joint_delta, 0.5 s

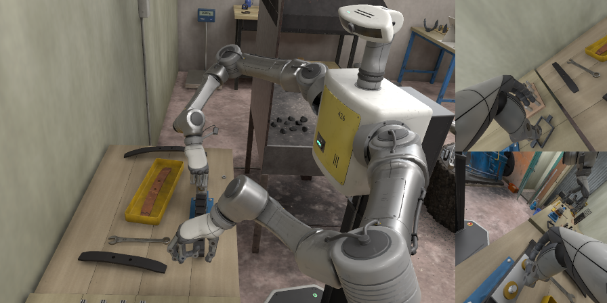R joints 60 72 -87 106 -62 39 111, 473 -202 150, 0 0 -100, -3 100 0, 2, tips 17 38 122, 19 64 123, 7 47 71, -11 45 62. L joints 73 72 -95 139 30 -63 92, 542 195 233, 0 0 -100, -98 18 0, 50, tips 13 -17 134, 26 -84 135, 7 -84 135, -11 -44 72. Torso joints 814. Base. Camera 624 850 939, -19 -83 -52, -98 19 5

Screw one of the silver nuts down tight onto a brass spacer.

R501510491514484467550503t500498500i500502500m500500502r500499502 Lt499501500i500499500m500499500r500500500 B500500500
